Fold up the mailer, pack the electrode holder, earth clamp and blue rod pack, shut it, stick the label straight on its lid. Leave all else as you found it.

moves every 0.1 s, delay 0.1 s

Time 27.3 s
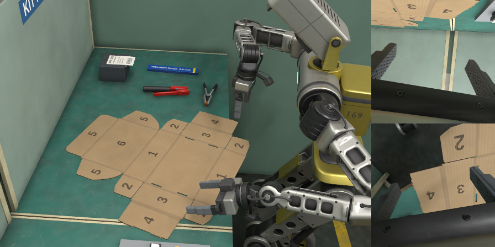C537 R559728577498600494462493408110e564687651 L515728467411538524468485406110e632695431

R499504492500501500460 L498498500494501467460
R499509493500501500460 L498503499493501462460
R500515495500501500460 L498508499492500456460
R500517496499500500460 L497517499491500452460
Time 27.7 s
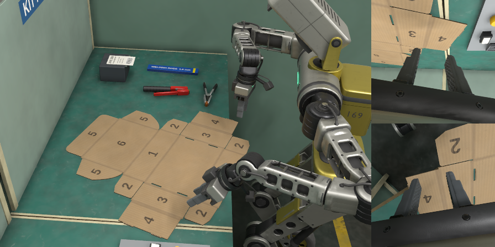C537 R559731574497600494461493408030e562688648 L514728467444581518461494408030e613679423

R500516497499500500500 L497527498491501449500
R500510498 L498523499493501461500
R500504499 L499510500497500482500
R501500500
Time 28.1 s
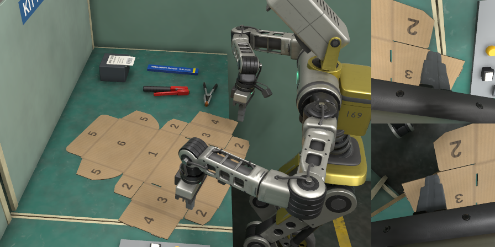C537 R559737573498600493461493408000e563692648 L513737467502600507460507409000e576680426

hold
hold
hold
R498521500500501500500 L496521501
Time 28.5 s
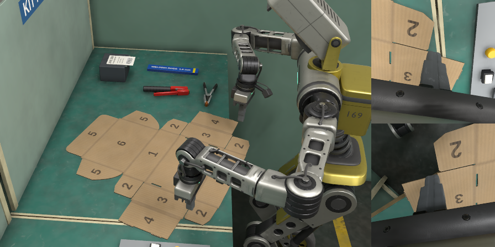C537 R559737573497600493461493408000e563692648 L513737466503600507460507409000e574680427

R496540500 L493540502499501500500
R497540500 L494541501
R499530500 L498530500
R501520500 L500520500
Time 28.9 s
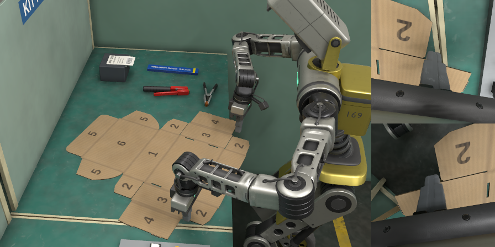C537 R558751573498600493460493409000e565699648 L511751467503600506459507409000e571683428

R500512501 L500512500
R500505500 L500505500
L500504500
hold
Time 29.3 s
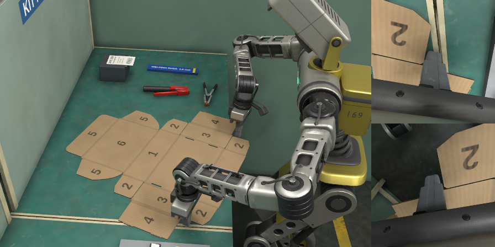C537 R558755573497600493460493409000e566702648 L511755467503600506459506409000e571684429

R500500500
R499500500501500500500 L500504501500500500500
R498500497504500499500 L502503505497500502500
R498499495506500498500 L504501510495500503500
R498499496505500498500 L504501510497500501500
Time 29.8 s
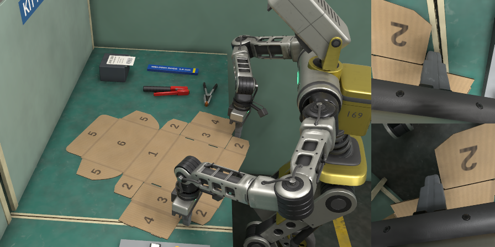C537 R557755572499600498460498408000e563702645 L512755468500600501459500409000e571684429

L502500506499500500500
L502496506502501499500
L503490506
L503483508505500498500
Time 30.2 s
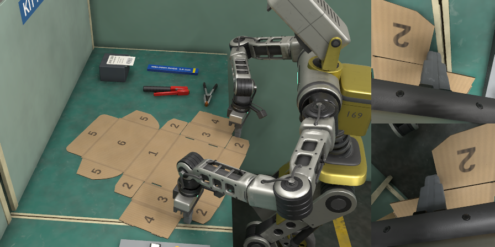C537 R558755572500600501460501408000e562701643 L512753469499600499459499409000e570684429

L504478511506500497500
L506474517505501498500
L510474524504501498500
L513481533
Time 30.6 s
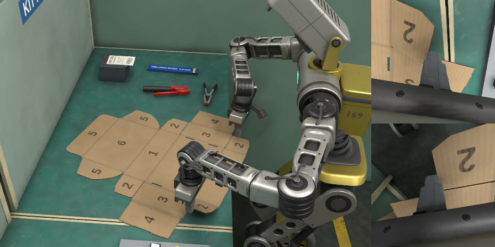C537 R558755572500600501460502408000e562701643 L514743472501600504460504409000e571682428

L516490540
R499500498 L516497539
L515500536
L514510535
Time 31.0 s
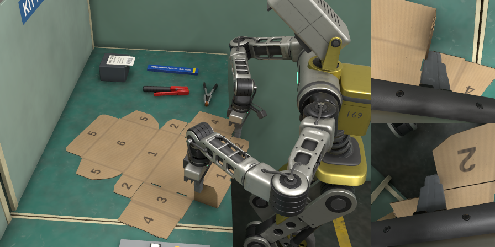C537 R557755571500600500460500408000e562701643 L520739488503600505459506409000e568682430

L513519533
L511527526
L508531518e489506507
L504524510e493505505
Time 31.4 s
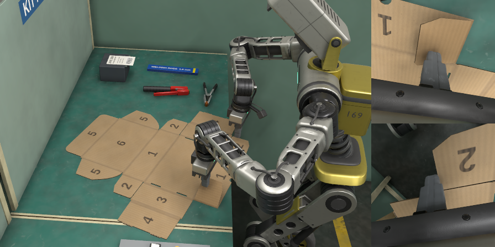C537 R557755571500600500460500408000e562701643 L526748500503600506459506409000e561686434

L501513504
R499501498
R499500497
R499495497499500500500
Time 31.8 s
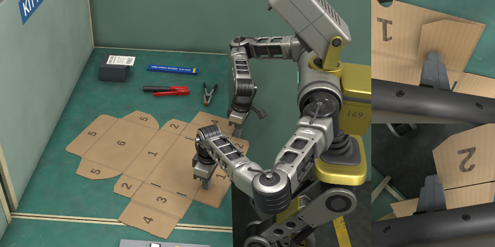C537 R557755571500600500460500408000e562701643 L527752502502600506459506409000e559687436

R499490496498500501500
R498483495496500501500
R497477492495500501500 L500507501
R494473486496500502500
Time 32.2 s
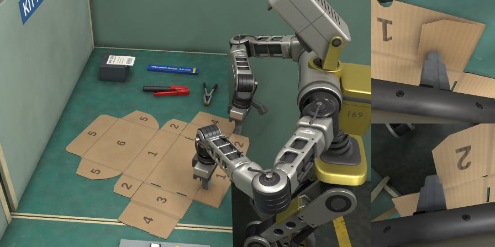C537 R557750570499600497460497409000e562700643 L527752502502600506459506409000e559687436

R491472478497500501500
R487478468497500501500
R484487461
R483496460
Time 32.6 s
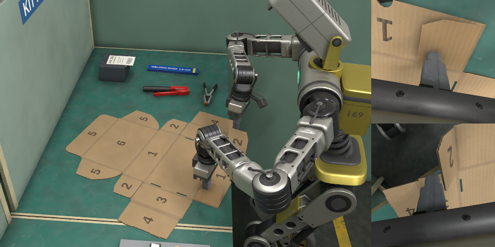C537 R552739558497600494459493409000e555694633 L527752502502600506459506409000e559687436

R485501463 L500503500
R486510465 L497488493
R486519468 L494470486
R489527474 L491463478
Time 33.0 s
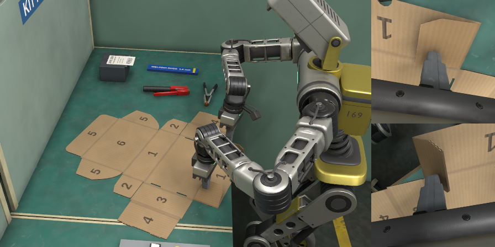C537 R545743543497600494459493409000e551695618 L525746499503600506459507409000e561685434

R493531482 L489467474
R496523491 L485466477
R499509498 L484465483
R502487506 L490477491
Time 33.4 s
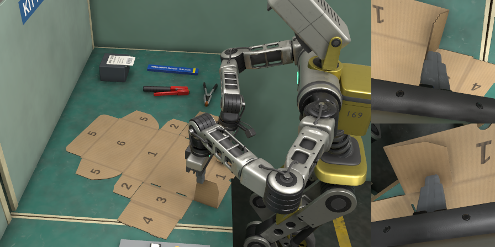C537 R543752538497600494460493409000e551699613 L520732490503600506459507409000e565682432

R506469515
R509465523
R510469527
R505466526
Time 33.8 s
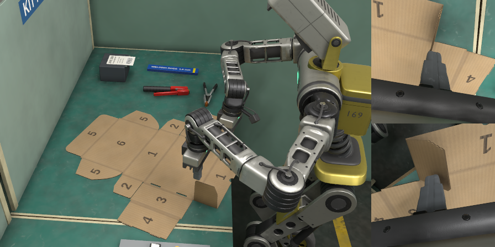C537 R546740545496600493460492409000e551694619 L518729489503600506459507409000e564681432

R497465526e502484520 L495501500
R479479536e507492529 L470502498e484500511
R461495547 L443502496e468500520
R453503552 L430503496e459500529
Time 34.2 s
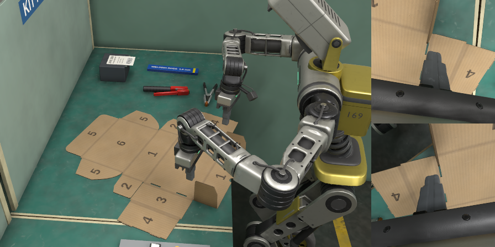C537 R541729560496600493460492409000e553689631 L509729488503600506459507409000e561681434

R454505551 L430505495
R457508546 L436508496
R460512541 L442511498
R465516535 L450516499
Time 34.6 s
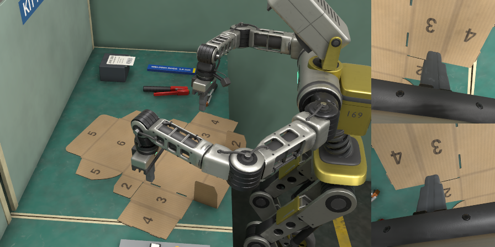C537 R522732582497600493459492409000e560689645 L480732488504600506459507409000e544682449

R470520528 L459521501
R473523522 L464524502
R480519515 L474520502
R491509507 L488510501
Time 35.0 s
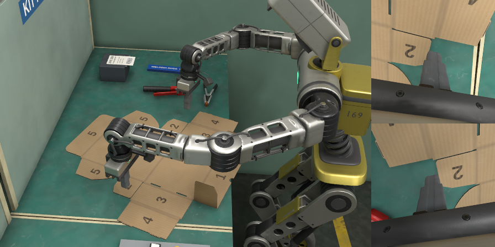C537 R509741594497600493459493409000e562691648 L463740489504600506459507409000e533684468

L497502500
hold
hold
R500514499 L500515500
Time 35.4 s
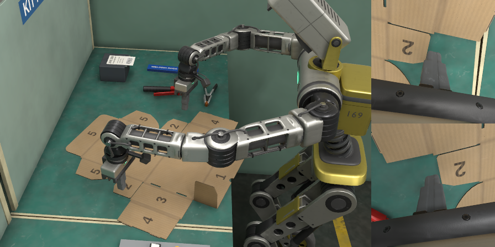C537 R508742595497600493460492409000e562692648 L461742489503600506459507409000e531685473

R500528499 L500528499
R500529500 L500529500
R500521500 L500521500
R500514500 L500513500
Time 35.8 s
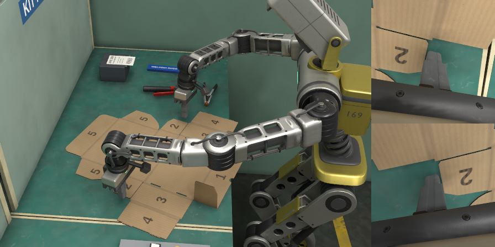C537 R508752595497600493459493409000e563696647 L461752489503600506459507409000e531689474

R500509500501500499500 L500509501
R499504497504500498500 L502504505497500502500
R498501495506500498500 L504501510494500503500e503496489
R498501495504500498500 L503501508495500502500
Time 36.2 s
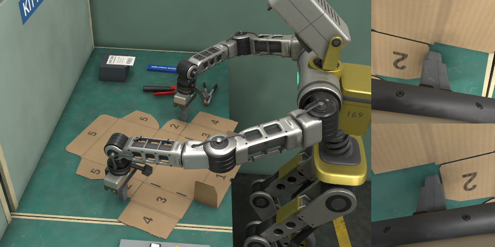C537 R508754594499600497459497409000e562697645 L462755490501600503459503409000e531691474

L502500506
L502496506502500499500
R499501497499499501500 L502491506503500498500
L502483508505501498500
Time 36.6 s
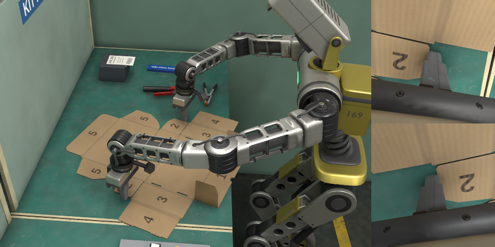C537 R508754594500600501459501409000e560697643 L462753490500600500460499408000e532689471

L503478512506501498500
L505474518505501498500
L508474525504501498500
L512480534
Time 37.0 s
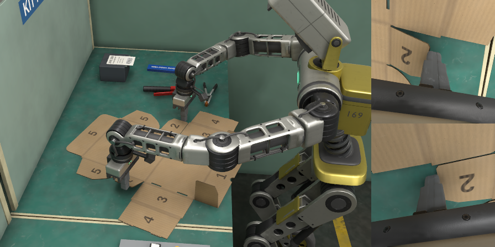C537 R508754594500600501460501408000e560697643 L464743494501600504460504409000e532686470

L515489541
L516500545
L515502537
L514510535e498503506
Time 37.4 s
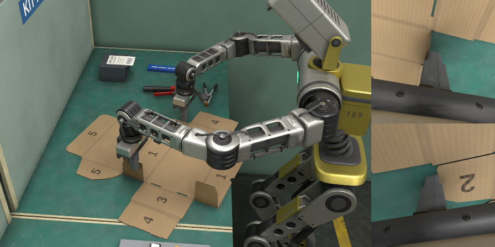C537 R508755594500600500460500408000e560697643 L470739510502600506459506409000e532685470

L513519533
L510527526
L507531518
L504524509
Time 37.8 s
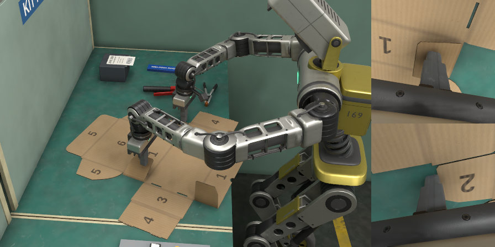C537 R508755594500600500460500408000e560697643 L476748522502600506459506409000e531688473

L502514504
R499500497 L500507501
R498500495
R498496495
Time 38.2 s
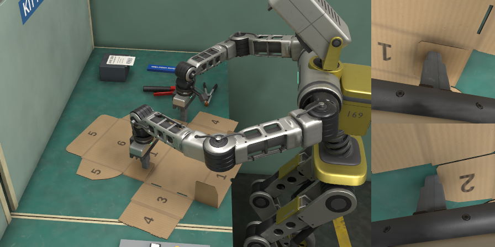C537 R508755594500600500460500409000e560697642 L477752524502600506459506409000e531691475

R498491495497500501500
R497483493496500502500
R496477490495500502500
R493473484495500502500
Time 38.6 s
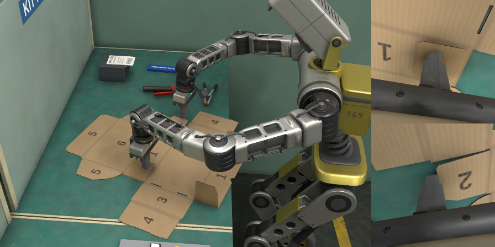C537 R507750593499600498459498409000e560695643 L477752524502600506459506409000e531691475

R490473477496499502500
R486479466497499501500
R483488458
R483498458
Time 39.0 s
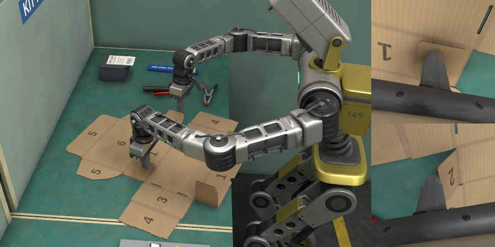C537 R503739582498600494460494409000e556690638 L477752524502600506459506409000e531691475

R484501463 L500503499
R485510465 L497488493
R486519467 L494470485
R490527474 L491462477
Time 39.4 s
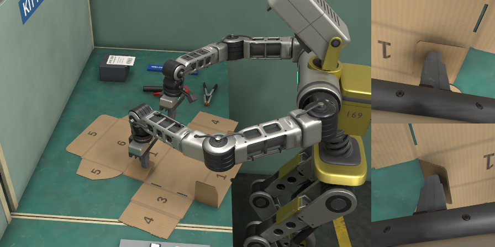C537 R495742566498600494460494409000e550689621 L476748522503600506459507409000e531691474

R493531482 L490467473
R496524491 L491466476e500481494
L494465482e501479495
R502487506 L497477490e501487497
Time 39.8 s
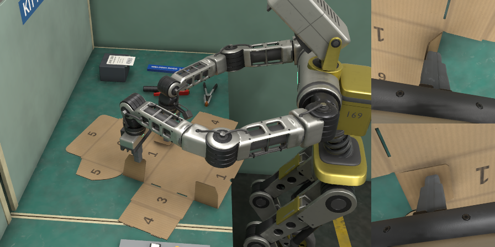C537 R493752560497600494460493409000e550694609 L472730511502600506459507409000e532681470

R506470514 L499493496e499496500
R509464523 L500500500e500500500
R511467527 Le501502500
R510466524
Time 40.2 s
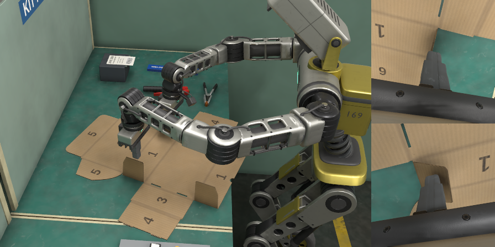C537 R497738569497600494460493409000e550688622 L471728510502600506459507409000e532680470

R508465517
R505478509
R502492503
hold
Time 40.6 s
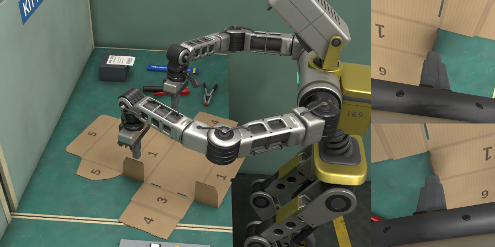C537 R499729573497600494460493409000e551684627 L471729510503600506459507409000e532680470

hold
hold
hold
R505502491500516499540 L524500490500516500500
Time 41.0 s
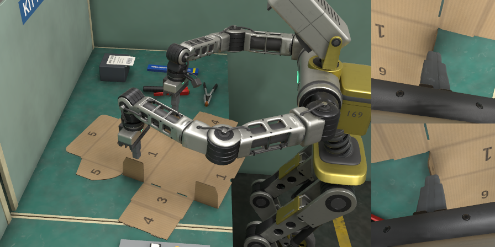C537 R499728573497600494460493409000e551684627 L471729510503600506459507409000e532680470

R511503482500532499540e498508491 L548500480500532499500
R516502476501540499540e498507488 L561500473501540499500e532501447
R516503476501544498540 L567500473501545499500
R516503475501546498540 L571500471500547498500
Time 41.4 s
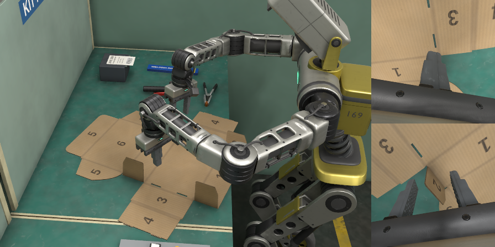C537 R504729565496600496422495437067e551686624 L491728501505600505422507438000e540681454

R517504475501547498530 L572501470500548498500
R516505475501548498500 L572501471500549498500
R515507476500548498500 L573501471500549498500
R513515476500541498500 L562514476500541498500
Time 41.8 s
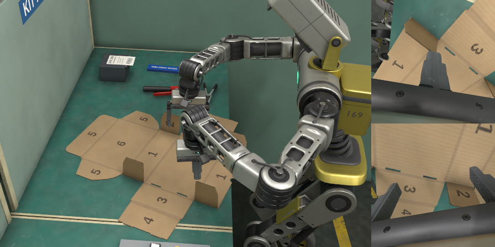C537 R511731554498600499400498504110e549687616 L522729488508600499401508506000e560681434

R511529475500528498500 L544537487500527498500
R508539477500516499500 L525540496500515498500
R503540482500507500500 L510521499
R501533489
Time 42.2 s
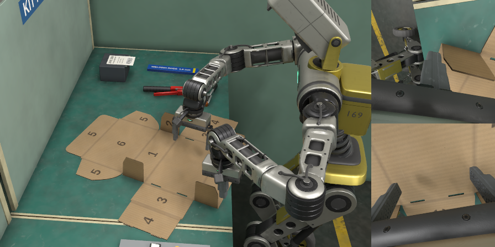C537 R515745543500600500408500540110e550694607 L539741482509599496409510541000e576681427

R500524496
R500516500
R500511500
R500508500 L497499501
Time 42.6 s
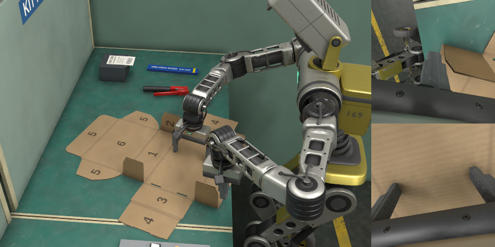C537 R515754542500600500409500540109e551699604 L539741482509599496409510540000e576681426

L492499503
L486494505
L483486507
L479481508
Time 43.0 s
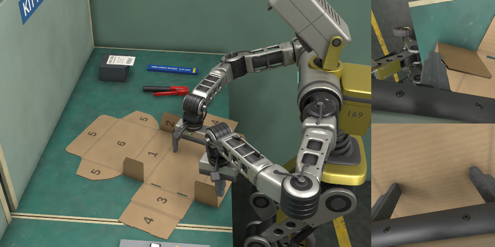C537 R515754542500600500409500540109e551699604 L535739484510599496409511540000e573681428

Re501503501 L473482510e477497510
Re502507500 L468485512
L465489514
L464495514
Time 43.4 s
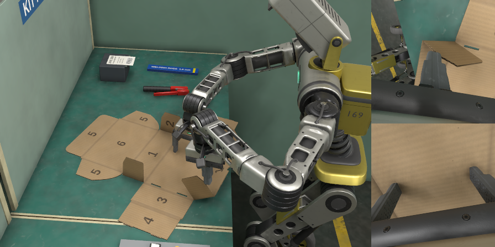C537 R515754542500600500409500540109e551699604 L525732488510599496409511540000e564681432

L464501514
L466507513
L470511512
L488507505
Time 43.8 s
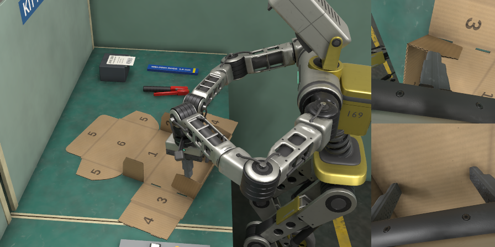C537 R515754542500600500409500540109e551700604 L510732495510599496409511540000e552682441

L515496493
L535492485
L542498482
L532497486
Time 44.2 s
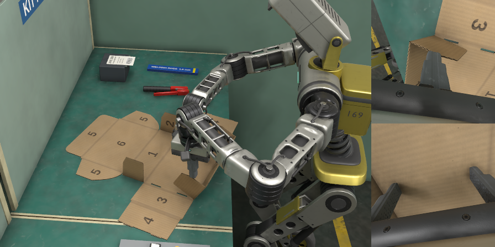C537 R515754542500600500409500540109e551700604 L518730491508600496409509540000e555682438

L512486494
L482480506
L450488516e461496527
L448497517e462496529
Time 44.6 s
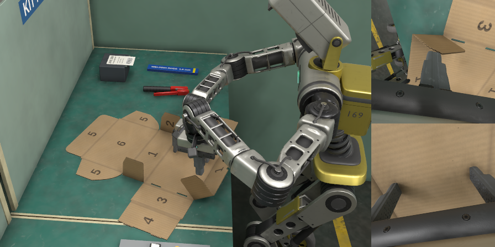C537 R515754542500600500409500540109e551700604 L513724493509599496409510540000e553680440

L473500509
L493500501
hold
hold
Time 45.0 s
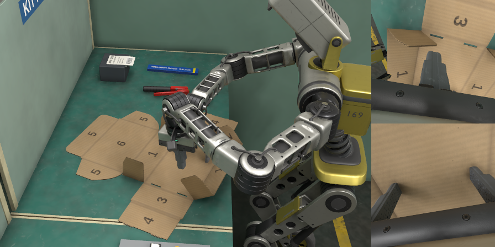C537 R515754542500600500409500540109e551700604 L506724495510599496409510540000e548680444

hold
hold
L499502499
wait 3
L468502511502500503500
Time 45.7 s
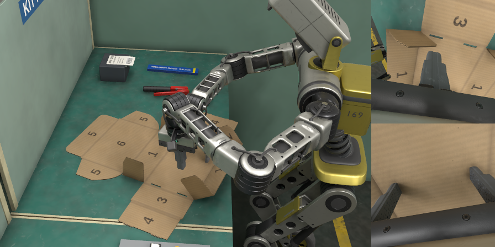C537 R515754542500600500409500540109e551700604 L506724495509599496409510540000e549680444

L436503523503500507500
L425506530504500510500
L426507530505500512500e470500544
L427508529505500513500e473498547
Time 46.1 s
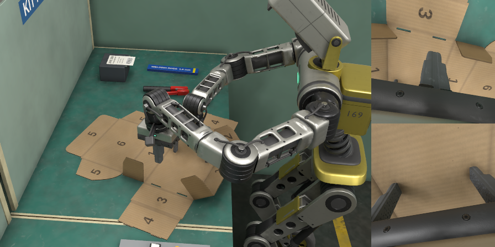C537 R515754542500600500409500540109e551700604 L481726505499600502409498540000e535680461

L430509528504500513500
L448528524503500511500
L470547518503500508500
L490536507
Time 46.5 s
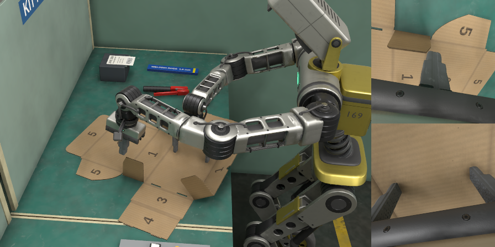C537 R515754542500600500409500540109e551700604 L458732516485599507410483540000e529682477

L504512499
L511494495
L514488494
L517484493
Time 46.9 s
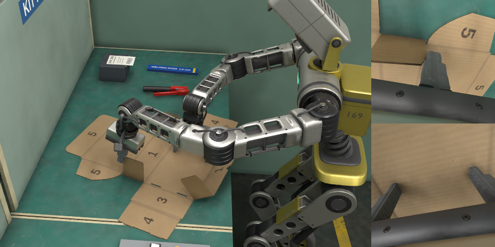C537 R515754542500600500409500540109e551700604 L458739517481598509411479539000e530687475

L521484491
L525486489501500501500
L529490487501500503500
L532495486502500506500e525498461
